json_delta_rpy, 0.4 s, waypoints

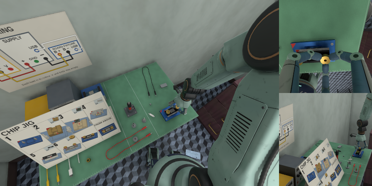R 340 12 39, -1 0 -100, 0 -100 0, 21, tips 0 -19 132, 16 9 132, -16 9 132. Base. Camera 38 219 709, 49 7 -87, 13 -99 0

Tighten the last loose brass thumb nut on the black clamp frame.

{"arm": {"position": {"x": -0.9, "y": 0.7, "z": 0.4}, "rotation": {"roll": -0.3, "pitch": -0.1, "yaw": -54.4}, "grip": 0.05, "thumb": {"thumb_x": 0.0, "thumb_y": 1.2, "thumb_z": -0.9}, "index": {"index_x": -2.8, "index_y": -1.1, "index_z": -1.9}, "middle": {"middle_x": 2.4, "middle_y": -2.4, "middle_z": -1.8}}, "base": {"forward": 0.0, "left": -0.2, "turn_left": 0.0}}
